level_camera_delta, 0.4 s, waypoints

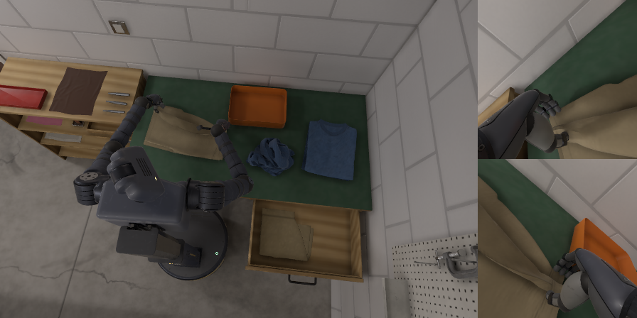R -102 1526 763, 0 100 -6, 15 6 99, 40, tips 15 19 124, 21 74 125, 4 74 125, -13 75 122, -28 76 109. L -479 1527 928, -1 100 -3, -15 -3 -99, 41, tips 15 -19 124, 21 -75 125, 4 -74 125, -13 -75 122, -28 -77 109. Base. Camera 2361, 0 93 36, 100 0 0

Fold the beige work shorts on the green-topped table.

R488493545531500496499t500500500i500500500m500500500r500500500l500500500 L518494553528500495499t500500500i500500500m500500500r500500500l500500500
